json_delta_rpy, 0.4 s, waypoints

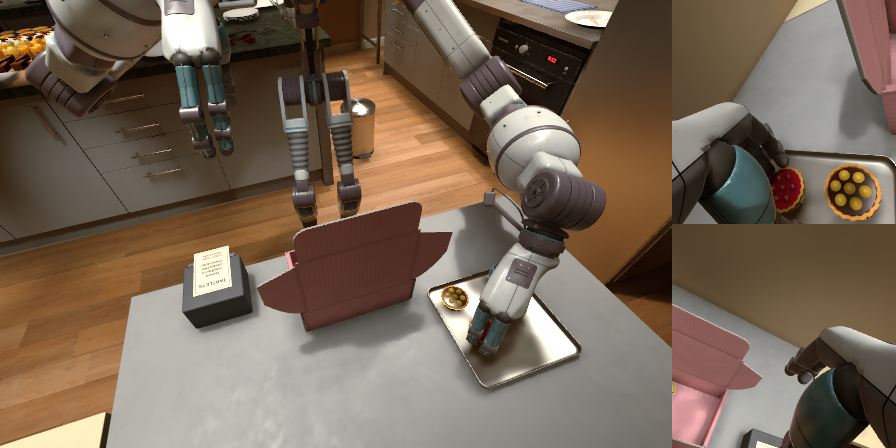R 673 -165 390, 0 0 -100, 100 0 0, 119, tips 21 -14 152, 30 130 154, 6 130 155. L 884 243 39, 1 1 -100, -75 66 -1, 65, tips 21 -15 154, 30 -101 155, 6 -101 155. Base. Camera 1130 -43 610, -69 5 -72, 13 99 -6

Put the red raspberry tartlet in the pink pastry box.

{"right": {"position": {"x": 0.5, "y": -0.3, "z": -0.5}}, "left": {"position": {"x": 3.1, "y": -3.0, "z": -8.4}, "rotation": {"roll": 0.0, "pitch": 0.2, "yaw": 0.0}, "thumb": {"thumb_x": 0.1, "thumb_y": 0.3, "thumb_z": 0.0}, "index": {"index_x": 0.0, "index_y": -0.1, "index_z": 0.0}, "middle": {"middle_x": 0.0, "middle_y": -0.1, "middle_z": 0.0}}, "base": {"forward": 0.0, "left": -0.1, "turn_left": 0.0}}
